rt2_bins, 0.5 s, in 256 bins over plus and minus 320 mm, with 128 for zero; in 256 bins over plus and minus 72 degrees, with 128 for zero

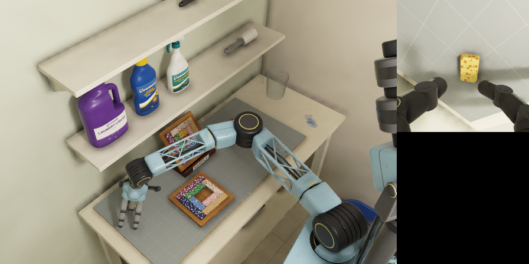R 857 194 71, 34 -6 -94, -48 85 -23, 42, tips 0 -34 176, 30 124 157, 0 31 178, -30 125 157. Base. Camera 24 853 1494, 41 -57 -71, -83 -56 -3

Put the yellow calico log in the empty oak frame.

0 128 128 122 131 145 128 184 128 128 128 128 128 128 128 128 128 128 128 128 128 128 128
